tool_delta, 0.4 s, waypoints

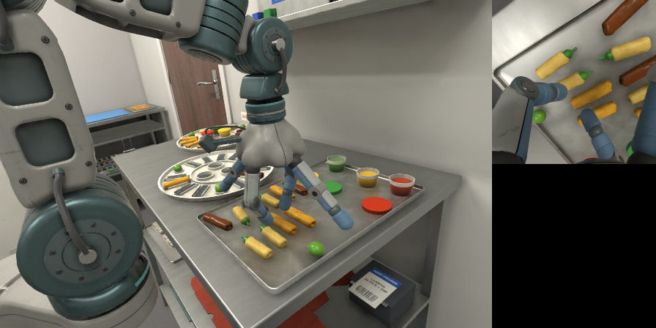R 17 257 422, -1 100 0, 66 0 75, 31, tips 0 -25 158, 124 0 138, 0 25 158, -124 0 138. Base. Camera 320, -5 37 93, 99 14 0

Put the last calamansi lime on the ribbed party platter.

R422491513499499529499t500500500i500500500m500500500r500500500 B500500500
